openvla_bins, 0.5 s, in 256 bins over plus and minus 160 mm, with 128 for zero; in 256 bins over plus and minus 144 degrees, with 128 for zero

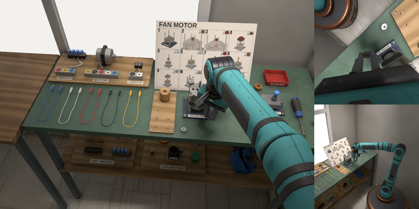R 199 41 1013, 1 66 75, -83 -41 38, 20. Camera 882, -1 -67 -75

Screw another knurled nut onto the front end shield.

126 70 124 128 116 114 0
